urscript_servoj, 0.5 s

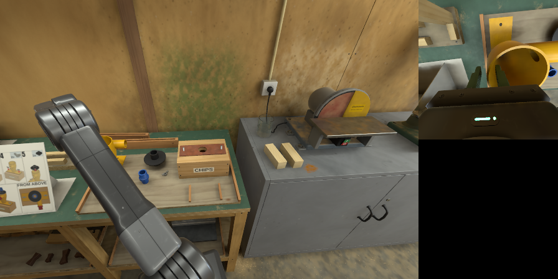R joints -32 64 32 0 84 -137, 708 322 174, 0 0 -100, -20 -98 0, 32. Torso joints 494. Base. Camera -84 -23 729, 76 -23 -61, -29 -96 0
servoj([-0.5515, 1.1184, 0.5585, -0.0023, 1.4627, -2.3839])
rq_move(181)
set_torso([0.494])
set_base([0.000, 0.000, 0.0000])

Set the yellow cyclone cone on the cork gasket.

servoj([-0.5520, 1.1185, 0.5580, -0.0026, 1.4636, -2.3835])
rq_move(255)
set_base([0.000, 0.000, -0.0001])
